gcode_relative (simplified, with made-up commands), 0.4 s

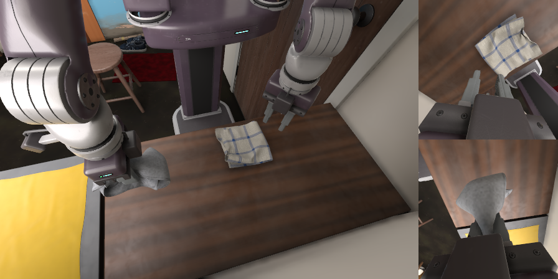R 514 -292 269, -1 0 -100, 100 0 -1, 21. L 455 60 247, 0 0 -100, -76 -65 0, 32. Base. Camera 693 -182 643, -49 14 -86, 26 97 2

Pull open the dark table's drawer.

T1 G91 G1 X-0.1 Y0.0 Z0.0 A0.0 B0.0 C0.0 S17.0
T2 G91 G1 X-0.1 Y0.0 Z0.0
M100 (base) -100.3 -0.1 0.2
